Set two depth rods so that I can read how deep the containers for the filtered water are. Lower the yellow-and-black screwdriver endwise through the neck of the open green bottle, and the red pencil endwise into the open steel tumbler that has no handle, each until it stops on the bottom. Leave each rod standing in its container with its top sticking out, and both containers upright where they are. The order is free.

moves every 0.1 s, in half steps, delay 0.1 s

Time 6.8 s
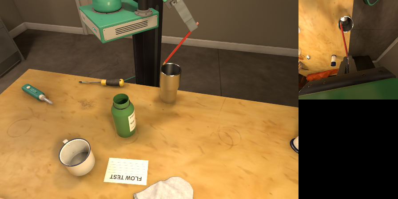C546 R538559386563577503496500600007e459482459

R536512522499496490500
R519514513
R506506504
hold
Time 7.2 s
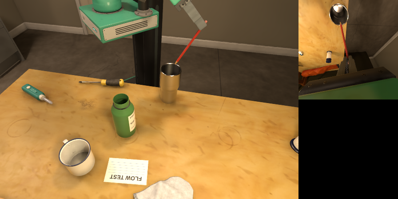C546 R543560389567574504494500600007e460482459

hold
R488512499500500496500
R476528500500500494500
R464546498501502488500
R460558497501500486500
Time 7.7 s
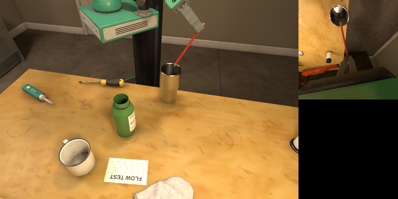C546 R539564389569572504494501600007e458483459

R458566499501500484500
R462568499501500482500
R466570500501500480500
R472570498501500480500
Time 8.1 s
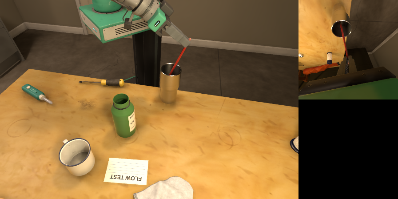C546 R531578389578563504494500600007e453490452

R480564497501500482500
R486556499501500486500
R490546501501500490500
R494536500499502492500
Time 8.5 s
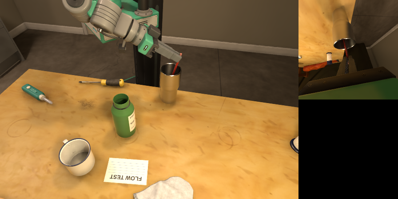C546 R527591388584553505494500600007e450500444

R496528500500502494500
R498518500500500496500
hold
R500504500
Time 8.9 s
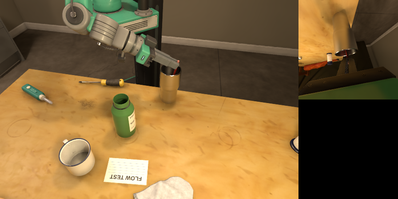C546 R527596389587550505494501600007e449503441

R500500500
hold
R500500500
R500504500
R498508500500500498500
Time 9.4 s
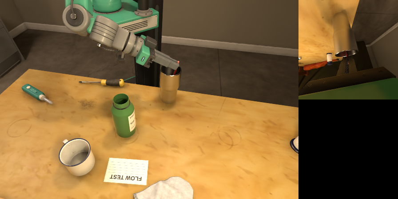C546 R527596388587550505494501600007e449504441

R498508500
R498508500502500498500
R500508500
R500510500
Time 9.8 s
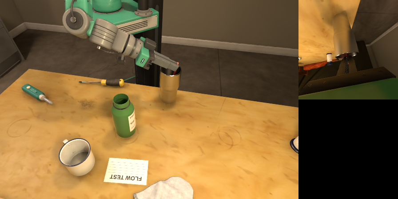C546 R526598388587549505494500600007e449506440

R500500500
hold
hold
hold
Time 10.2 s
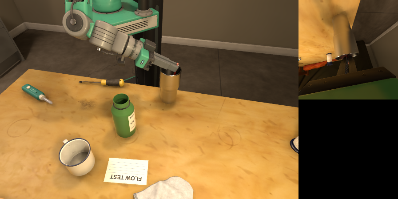C546 R526598388587549505494500600007e449506440

hold
hold
R500500500500500500514
hold
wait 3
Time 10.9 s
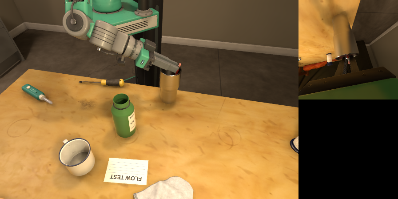C546 R526599388587549505494500600021e449506440

hold
hold
hold
hold
R480484501
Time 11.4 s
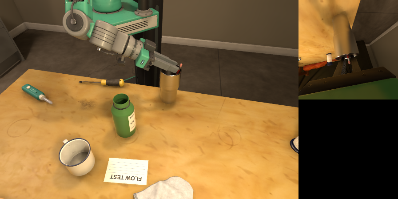C546 R526598388587549505494500600021e449506440

R456472503498500502500
R430470507499502510500
R417478514499504520540
R415494518500504530540
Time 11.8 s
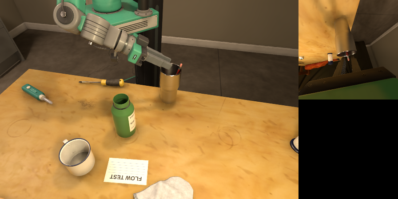C546 R516594389585553503496501600021e444498446

R419510521500504536540
R425522523501504540540
R426530527501506542537
R430536529501506540500
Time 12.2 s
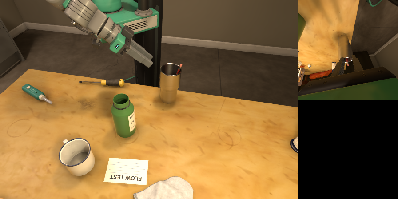C546 R499596393569572500499501600039e444487458

R432542531503506540500
R434546528503504542500
R436546530503504542500
R438550530503506542500
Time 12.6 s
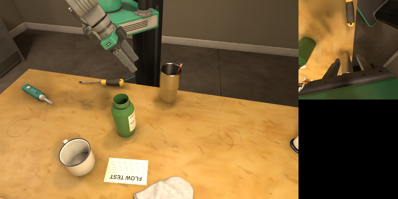C546 R485605399547588498503500600062e447482467

R440552530503506542500
R444554530503506542500
R446554530503506542500
R452550525502504538500
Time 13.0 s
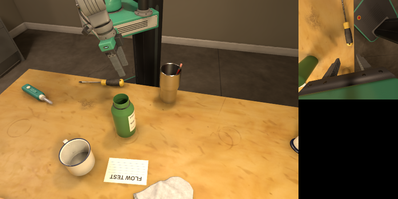C546 R473616406521598499508500600062e451482470

R461546519502504532500
R473542514501504522500
R483536511501502514500
R490522507
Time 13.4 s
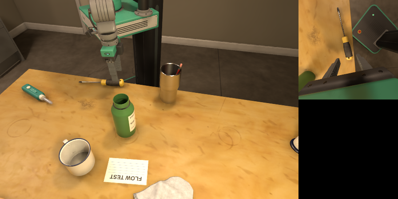C546 R466625409502600500510500599062e454485467

hold
hold
hold
R500522500
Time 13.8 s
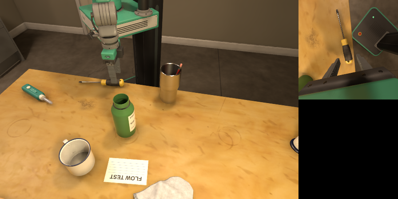C546 R465627410500600500510500599062e455485466

R500542500
R500548500
R500538500
R500526500
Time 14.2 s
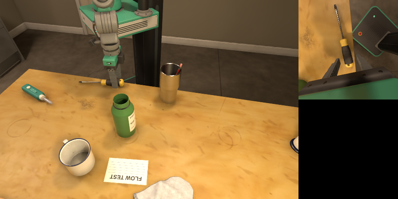C546 R465635410500600500510500599062e456490461

R500516502
R500508500
hold
hold
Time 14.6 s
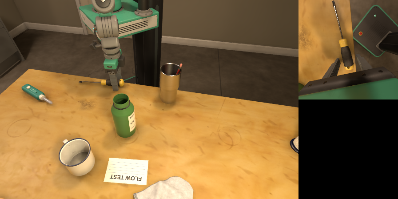C546 R465638410500600500510500599062e456491459

R500498500500500500460
R500498500500500500460
R500500500500500500460
R500500500500500500460
R500500500500500500460
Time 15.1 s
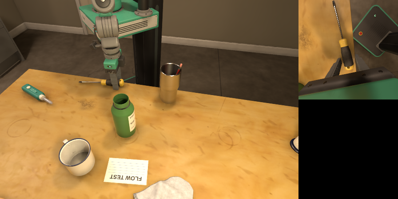C546 R465638410500600500510500599042e456491459

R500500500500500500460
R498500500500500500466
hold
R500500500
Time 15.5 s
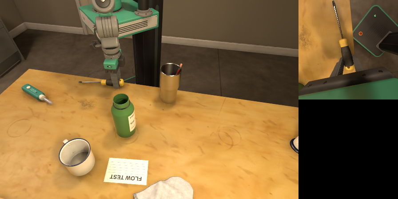C546 R465638410500600500510500599033e456491459

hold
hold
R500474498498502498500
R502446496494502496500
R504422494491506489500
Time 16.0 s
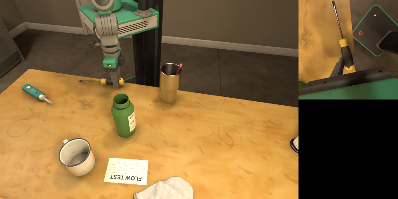C546 R465632409501600498511502599033e455487464

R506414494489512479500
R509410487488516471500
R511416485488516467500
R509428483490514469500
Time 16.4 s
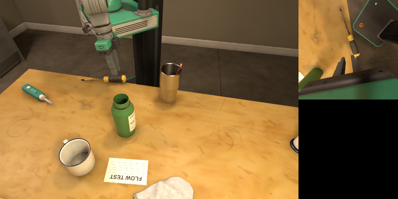C546 R467614407519597487522508597013e449479478

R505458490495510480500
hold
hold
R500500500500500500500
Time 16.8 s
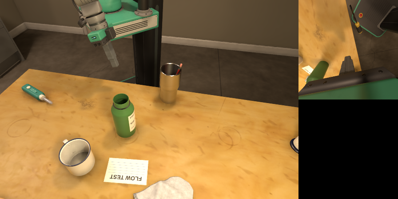C546 R467609406526595484527509596000e448477481

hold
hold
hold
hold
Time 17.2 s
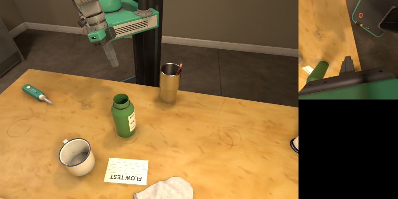C546 R467609406526595484527509596000e448477481

hold
hold
R505506522502496502540
R513512543502492504540
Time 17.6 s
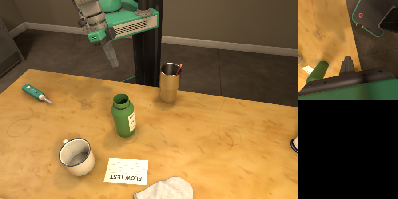C546 R468609407526595485526508596000e448477482

R518522563507482508540
R521530571509472511540
R519540571511466515540
R514544567511464515540
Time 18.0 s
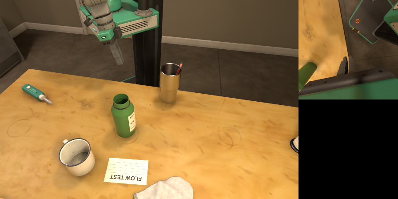C546 R472615421520598494508505600016e450477484

R510550559509464515538
R508554554507466516500
R507558546507466518500
R504562538505466518500
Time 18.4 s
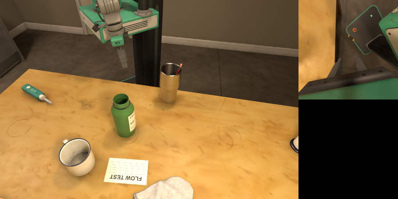C546 R473627433509600504482498598052e454480478

R500566532503464518500
R498568530503464518500
R495568522501466516500
R495568516499466516500
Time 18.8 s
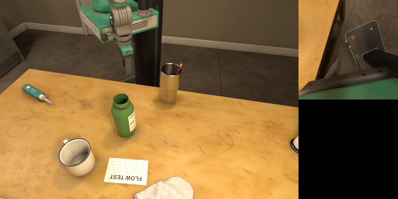C546 R473641439494600507458492590054e462488469

R493570514499464516500
R491574513499466516500
R489582511497474512500
R489590509497484508500
